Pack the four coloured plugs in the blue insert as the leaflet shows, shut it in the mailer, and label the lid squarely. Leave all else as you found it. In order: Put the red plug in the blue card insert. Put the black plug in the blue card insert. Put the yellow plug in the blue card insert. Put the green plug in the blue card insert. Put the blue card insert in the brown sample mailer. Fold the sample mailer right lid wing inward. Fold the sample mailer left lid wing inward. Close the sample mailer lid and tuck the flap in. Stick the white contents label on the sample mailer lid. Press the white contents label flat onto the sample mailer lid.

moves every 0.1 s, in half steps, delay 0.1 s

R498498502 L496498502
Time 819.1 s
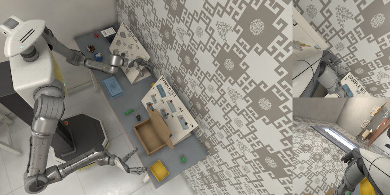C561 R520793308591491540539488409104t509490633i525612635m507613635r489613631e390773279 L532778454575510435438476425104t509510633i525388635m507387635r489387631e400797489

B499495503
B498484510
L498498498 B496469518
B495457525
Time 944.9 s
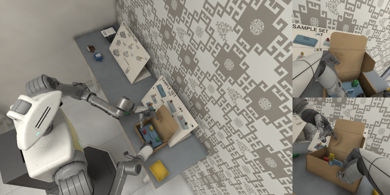C561 R531833339501586551580468551000t518545633i518559635m507549568r489547560e472793221 L537809369538571440415500447074t509510633i516387634m506453580r489456571e415793417

Rt500511497 L430494491
Rt500511497 L425496507i500499500
R496506500t500511496i503483493 L430496527i501501501
Rt499510496 L442498548i501504502
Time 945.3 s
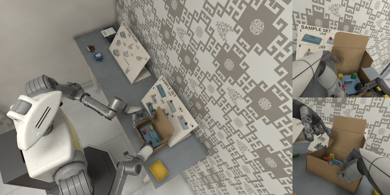C561 R531832338501586551580468551000t518546633i517559635m507549568r489547560e472793221 L524808369538571441416500446076t509510633i515382632m506453580r489456571e404794418

Rt499510496 L456498559i501505502
Rt499510496 L470500552e463468543
R498508500t499510496i503482493 L479500537
Rt499510496 L491500517
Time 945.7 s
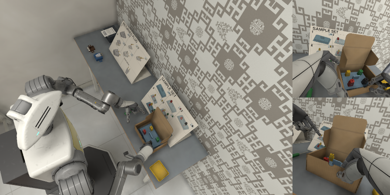C561 R531832338501586551580468551000t518546633i517559635m507549568r489547560e472793221 L514808379538571440415500447074t509510633i516387634m506453580r489456571e392789425

Rt499510496i503482492
Rt499510496
Rt499510497i503483493
Rt499511496 L498498500
Rt499511496
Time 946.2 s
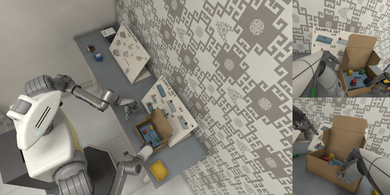C561 R531833339501586551580468551000t518545633i518559635m507549568r489547560e472793221 L513808381538571440415500447074t509510633i516387634m506453580r489456571e391788427

Rt499510496
Rt498510496
Rt498510497
Rt498510497i503482493
Rt498510497
Rt498510496
Rt498510496
Rt498510496
Rt498510496
Rt498510496
Rt498510496
Rt498510496
Rt498510496
Rt498510497
Rt497510497i503482492
Rt497510497
Rt497510496
Rt497510496
Rt497510496
Rt497510497
Rt497510497
Rt497510497
Rt497510496
Rt497510496
Rt497510496
Rt496510496
Rt496510497
Rt496510497
Rt496510497
Rt496510496
Rt496510496
Rt496510496
Rt496510496
Rt496510496
Rt496510496
Rt496510497
Rt496510497
Rt496510496
Rt496510496
Rt495510496
Rt495510496
Rt497506498i502488496 L498500500502500500500t501496501i500507502
Rt499502499i500497499 L495500508502502498500t501493501i500509502
Rt500499500i500501500 L493498516504504496500i500508501
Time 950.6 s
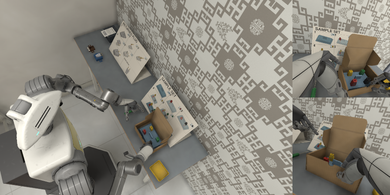C561 R531833339501586551580468551000t518545633i518559635m507549568r489547560e472793221 L513808382538571441415500447072t509509633i516389635m506453580r489456571e390788427

L494498522509510493500t501496500i500504500
R498504498t500499500i500500499 L498498522515516487500t501497500i500503500
R496502498t500499500i500500499 L502500522522524480500t501497500i500504500
R496496496t499496500i499503500 L507500521526528474500t501496500
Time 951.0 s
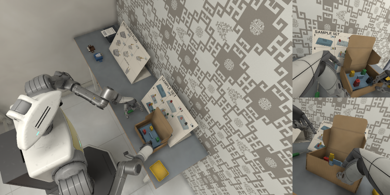C561 R531833338501586551580469551000t517543633i517561635m507549568r489547560e472793221 L513808386537573443412508453060t510502634i517398636m506453580r489456571e389784432

R497486490t498490501i499508500m500498503r500499502 L509500519528530472500i500503500
R499470488t498487501i499513500m500499504r500497507 L511498515530532472500t501497500i500503500
R501454488t497486501i499513500m500499508r500497507 L511500513530534472500t501496500i500503500
R503440492498502498500t498487500i500511500m500500504r500498507 L513500515530534472500i500503500
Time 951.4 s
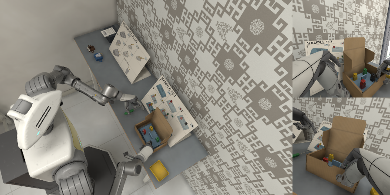C561 R531830337501586551580469551007t516535634i517569635m507547570r489545563e473792219 L515808390540577450408533477054t511498634i517402636m506453580r489456571e389778439

R508426505496502496500t498488500i500510500m500498505r500500504 L513500515528532472500t501496500i500503500
R513412519494502494500m500499504r500500503e557490510 L513500515528532472500t501496500i500503500
R518400531493504491500m500500505e576494530 L513502515530534472500t501496500i500503500
R521392542491506491500e584498552 L515502515528534472500t501496500i500503500
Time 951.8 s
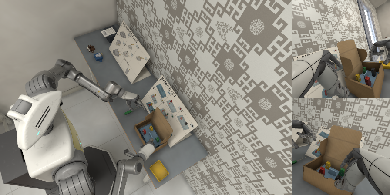C561 R533815338504587549580468551028t514520634i516582635m507546577r489544570e480789218 L518808393545578457415553508047t511493634i517406636m506453580r489456571e393771446

R523388548491506489500t500499500e591498573 L523504516524534472500t501496500i500503500
R524390554489504487500 L533512516520536475500i500503500
R530394558487506487500 L551522516514538479500t501497500i500503500
R533400565487508485500 L565526515505538482500t500497500i499504500
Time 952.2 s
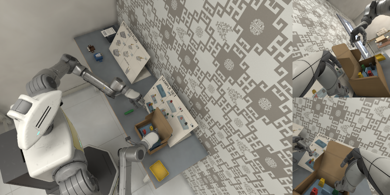C561 R538793347513590542580465550031t513518634i516583635m507547580r489543571e498789232 L523810397550577459434564539041t512488634i517410636m506453580r489456571e403765451

R537412573485508483500 L571528513499536488500i499504500
R539424577483508483500e583464630 L565526511497530492500t501498500i500504500
R535440575485508483500e568458615 L548518507496522496500t500498500i500505500
R529458564487508483500 L528510502498514498500i500506500
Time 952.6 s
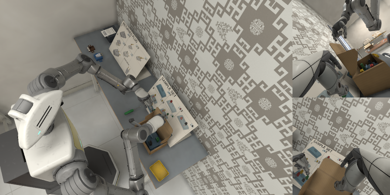C561 R547774362525592531578462549031t513518634i516583635m507547580r489543571e517784259 L538816400546572448453569554036t513486634i516414636m506453580r489456571e427762448

R521474546491506487500 L510502499t500498500i500506499
R512484527495504492500 Lt500497500i500507499
R505492510 Lt500497500i500506500
Lt501496500
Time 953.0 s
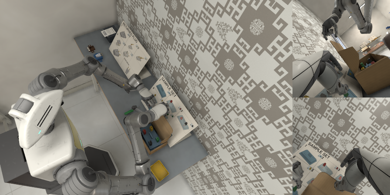C561 R553768373535591523577458549031t513518634i516583635m507547580r489543571e524778274 L541818401543571444457571556030t513483634i516421635m507453580r489456571e435762445

R500500498500500500500 L500500498t501496500i500504500
Lt501496500i500506500
Lt501496500i500506500
Lt501496500i500505500
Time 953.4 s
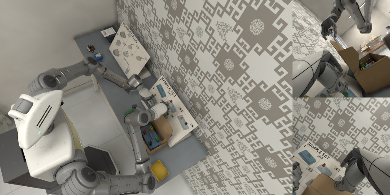C561 R553768373535591522577458548031t513518634i516583635m507547580r489543571e524778275 L542818401543571444457570556022t514479634i516427636m507453580r489456571e435762445

Lt500496500i500506500
R498498496 L498496496t501496500i501506500
L498496494t501496500i501506500
Lt501496500i501506500
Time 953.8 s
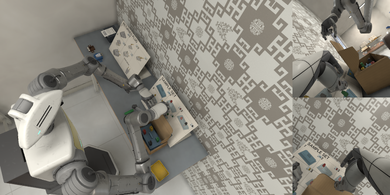C561 R553768373535591522577458548031t513518634i516583635m507547580r489543571e524778275 L541818400543571444457570556014t515474634i517434636m507453580r489456571e435762445

Lt501496500i500506500
Lt501496500i500506500
Lt501495500i501506499
Lt501495500i501504499
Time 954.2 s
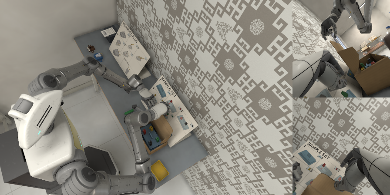C561 R553768373535591522577458548031t513518634i516583635m507547580r489543571e524778274 L542818400543571444457570556006t515469634i517441636m507453580r489456571e435762445

Lt500496500
Lt501496500
Lt501496500
R498500496t500502500i500499500 L500500496t501496500
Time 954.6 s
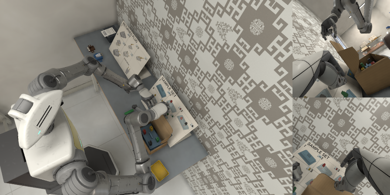C561 R553768373535591522577458548031t513518634i516583635m507547580r489543571e524778274 L542818400543571444457570556000t516464634i518445635m507453580r489456571e435762445

R496506496t501505500i500496500 L505504488500502500500t501496500
R494512496 L514508477500504500500t501496500
R494520496500498500500t501504500i500496500 L523514464500506500500t501496500
R494528496t501503500i500496500 L529520454500506500500t501496500
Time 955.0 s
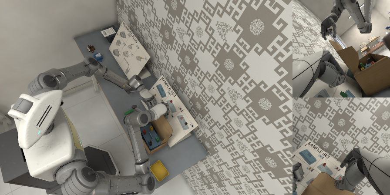C561 R553769373535591522577458548026t514522634i516580635m507547580r489543571e523779274 L543819398542571443458571557000t517459634i518445635m507453580r489456571e437763444

R494534496t501503500i500496500 L534524448500506500500t501496500
R494536496t501503500i500496500e489510481 L532524448500506500500t500497499i500503499
R496530496t501503500i500496500e493506483 L523520458t500496499i500505499m500500498r500500498
R496524496t501503500i500496500 L514514471m500500496r500500497
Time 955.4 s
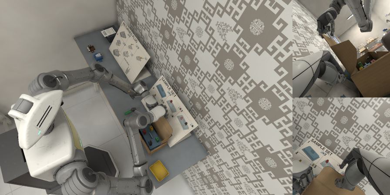C561 R552776373535591523576458549020t514525634i516576635m507547580r489543571e520782270 L550824388539571441460571558000t517457635i518444636m507453580r489456571e447766434

R496516498t501503500i500496500 L507510482t500496499r500500497
R496510500t501503500i500496500 L503504490t501495498i501505498m500500497r500500497
Rt501503500i500496500 L500500494m500500497r500499498
Rt501503500i500496500
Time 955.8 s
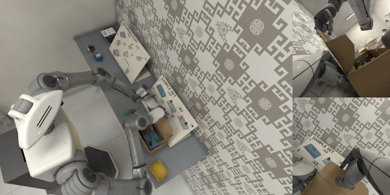C561 R552780372535591523576458549014t515529634i517571635m507547580r489543571e519783269 L552827384539571441460571558000t517457635i518445636m507453576r489456567e450768430

Rt501503500i500496500 Lr500500499
Rt500503500i500496500 Lr500500499
Rt500503500i500496500 Li501504499
R498498498t500503500i500495500 Lt501496499
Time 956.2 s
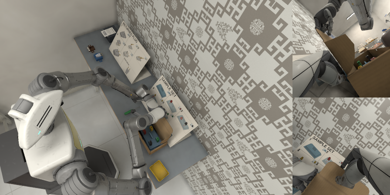C561 R552781372535591523576458549008t516532634i517566635m507547580r489543571e519783269 L553827384539571441460571559000t517457634i518445635m507453574r489456566e450768430

Rt501503500i501495500
Rt501503500i501495500
Rt501503500i501495500
Rt500503500i500495500
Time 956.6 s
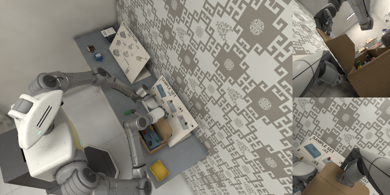C561 R552781372535591523576458549002t516536634i518561636m507547580r489543571e519783269 L552827384539571441460571559000t517457634i519445636m507453574r489455565e450768430

Rt500503501i500495500
Rt500503501i500497500
Rt500504499i501494498
Rt501511496i502488495m500500497r500500498
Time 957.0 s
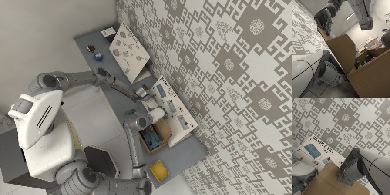C561 R552781372535591523576458549000t516538635i517558636m507547580r489543571e519783269 L552827384539571441460571559000t517457634i519445636m507453574r489455565e450768430

Rt501516493i503482492r500500497
Rt502517493i503485493m500500496r500500497
Rt502517494m500500497r500500497 Lt501496499
Rt502517494i503486495m500500497r500500497 Li501503499
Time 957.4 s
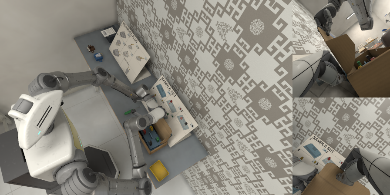C561 R552781372535591523577458549000t517539634i518554635m507547577r489544568e519783269 L553827384539571441460571559000t517457634i519445636m507453574r489455565e450768430

Rt502517494m500500497r500500497
Rt502516495i501484494m500500497r500501497 Li500503499
Rt502516494m500500497r500501497
hold
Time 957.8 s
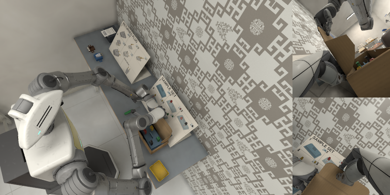C561 R552781372535591523577458549000t517540634i524554636m507547573r489544565e519783269 L552827384539571441460571559000t517457634i519444636m507453574r489455565e450768430

Rt503517494i495485493m500500497r500501497 Lt501497499
R498498498500498498500
R494498496502498494500t504518494i497486493m500501498r500501498 L498498496
R487500491505498492500t504518494i502488495m500501498r500501499
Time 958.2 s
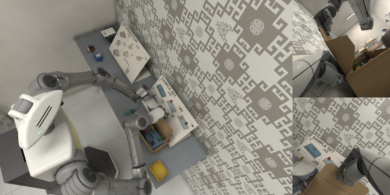C561 R552781372535591523576458549000t517539634i518553635m507547569r489545561e519783269 L552827384539571441460571559000t517457634i518444636m507453574r489455565e450768430

R477502486509498489500 L498498494502498498500
R467506482511496483500 L497500492502496498500
R461508479514496479500 L497500490500496500500
R458510475518496475500e464522447 L497500488500496500500
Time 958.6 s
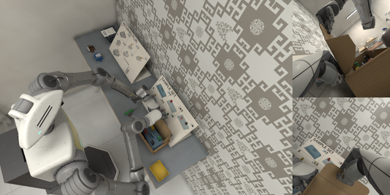C561 R548781370542586528572450548000t517540634i518554635m507548568r489546560e515786263 L553827383540571442460571559000t517457634i518444636m507453574r489455565e450769430

R460514475520498473500e460522445 L495500488
R464516477520498471500e458520447 L495502488
R467520480520498471500e457516453 L495500490
R469522482520500469500e461512457 L495500490
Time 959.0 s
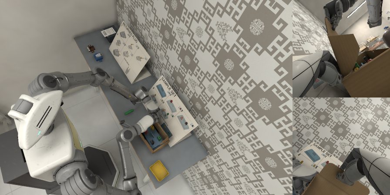C561 R541783366556573539560432541000t517540634i518554635m507548567r489546560e506791253 L552828381541571443459570558000t517457634i518444636m507453574r489455565e448770430

R473524484520500469500
R477524486520498471500 L496498494t501497498
R481526489520498473500
R482528493520498473500 L496500496
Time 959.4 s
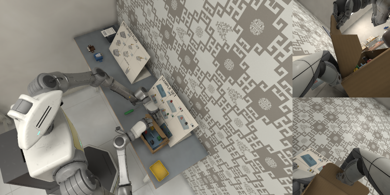C561 R536786362570554548544416531000t517540634i518555635m507548567r489546560e499793244 L552828380541571443459570558000t517458634i518445636m507453574r489455565e448770430

R486528495518500475500 L496500498
R490526497516500477500
R494524500513498481500t504514495i503484494m500501500 Lt502490497i502509496
R496524500511498483500 Lt503484495i503515494m500499498r500500499
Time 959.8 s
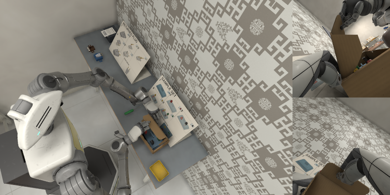C561 R533790361577534554528406519000t517542633i518556636m507548567r489546560e498793243 L552828380541571443459570558000t517458633i518445636m507453574r489455565e448770430

R498522500509500487500 Lt503483494i502516493m500500497r500499497
R498520502509500489500t503512496i502482493 Lm500500497
R500518502507500490500 Lt503485495m500500497r500499497
R502516500 Li494513494m500499497r500499498
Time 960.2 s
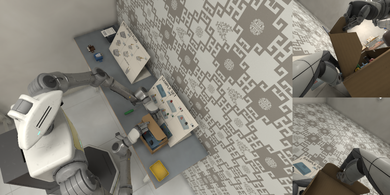C561 R532793361580521556517402512000t517543633i518557636m507549567r489546560e499793245 L552828380541571443459571558000t518454633i528448635m507453571r489455563e448770430

R504516500502500496500 Lt501486495i493512495
R504514500t503514494 Lt501486495m500499498
R504514500 Lt501486495
R504512500 Lt501489496i496512495
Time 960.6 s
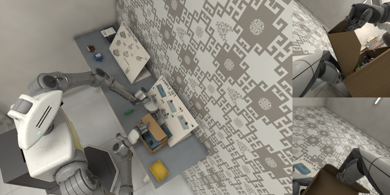C561 R532796361580516557513401509000t517542634i518556636m507549567r489546560e499793246 L552828379541571443459571558000t518454633i525446636m507452568r489454561e448770430

Lt501494498i496506497r500500499
R504506500 Lt500499500i496500500m500501503r500501501
Lt500499499i498499500m500501506r500502505
Li499498500m500501508r500502507
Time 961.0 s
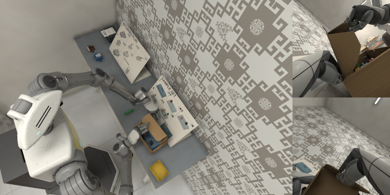C561 R532797361580516557513401509000t517541633i518555636m507549567r489546560e499793247 L552828379541571443459571558000t517458635i519446635m507452568r489454560e448770430

Li500500499m500501506r500501506
Lt501496499
Lt501495499m500500501
hold
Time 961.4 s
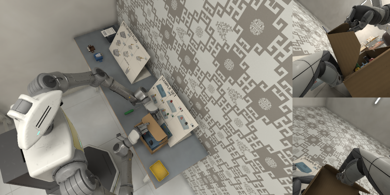C561 R532798361580516557513401509000t517541634i518555636m507549567r489546560e499793247 L552828379541571443459571558000t517459635i519447635m507453576r489456568e448770430

Li500499500r500500499
L500500500t501496498r500500499
Li500498500r500501500
Lr500500501
Lt501495499i501500500r499500500
Lt501495499m500500498r500499499
Rt502508498i502492497 Li500499500r500500498
R500506498t500501500i500501500 L496498500500498500500r500500498
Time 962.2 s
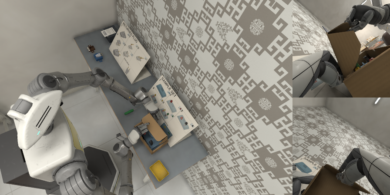C561 R532798361580516557513401509000t517541634i518555636m507549567r489546560e499793247 L552828380541571443459571558000t517459634i520447635m507453576r489456567e448770430

R500510498t500499500 L494498500500496500500r500500499
R498514496498498502500 L490498499500494500500t501496498
R496516494498496502500t500498500i500498499 L490496499500494500500
R496520494498496502500t500498500i500498499 L490496499500494500500
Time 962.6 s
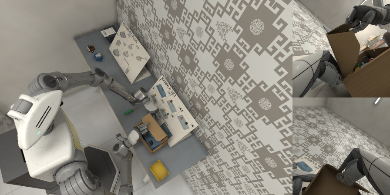C561 R532799361580517558513401510000t517540634i518560637m507549567r489546560e499793246 L551828380543571444458571557000t517459634i520447635m507453575r489456566e446771431

R496520494498496504500t499495500i500501499m500500501r500500501 L494492502m500500499
R496518494496498506500t499491500i499508498m500501504r500498505 L498488502498496500500i500498500
R496514494493498510500t498488500i499512497m500498507r500499506 L500480502i500498500
R496512494491500511500t498488500i499514496m500498508r500499506 L496470500i500498500
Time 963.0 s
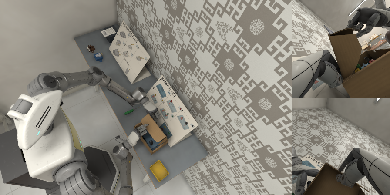C561 R531803360578519560515402512006t516535634i517566636m507549569r489546562e499793245 L550827380544571445456571555000t517459634i520447635m507453574r489456566e443771432

R496508494491500513500t498490501i499512497m499499506r500499506 L492458495
R496504494491500513500t499494500i500507498m499500505r500499505 L489448491t501496499
R496502496489500513500t500498500 L487444489
R496502496491500511500t500501500i500497501m500500502 L483444489i500497500
